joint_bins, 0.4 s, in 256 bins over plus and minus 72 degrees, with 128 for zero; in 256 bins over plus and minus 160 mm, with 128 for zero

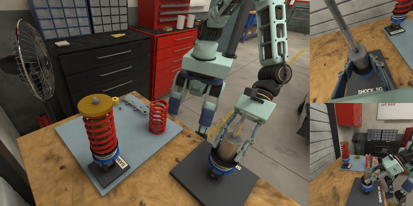R joints -30 42 10 107 -95 43 -44, 599 239 159, 72 -20 -67, -28 -96 -1, 56. Torso joints 404. Base. Camera 993 166 552, -73 -35 -59, -47 88 5

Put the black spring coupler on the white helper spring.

128 128 128 129 127 128 129 133 128 128 128 128
